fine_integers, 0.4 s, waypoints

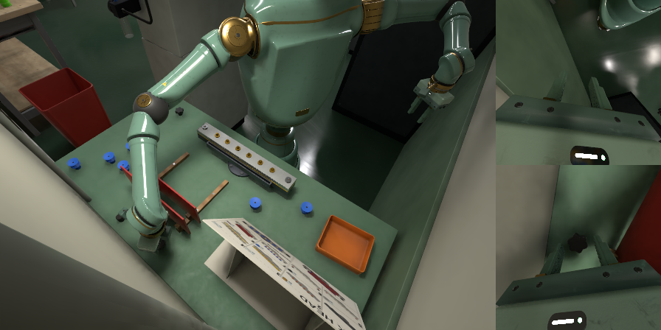R 397 -631 891, -7 -12 -99, -86 52 0, 56. L 341 374 1030, 0 0 -100, -100 8 0, 42. Base. Camera 731 -487 1657, -53 24 -81, 38 92 2
39686,-63067,89145,14816,-26248,1096,5578,34136,37363,103048,-21292,23081,-72,4239,0,0,0

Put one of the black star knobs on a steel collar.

39665,-63157,87901,14715,-26309,1109,5578,34144,37379,103038,-21293,23082,-71,4239,-2,-1,-2
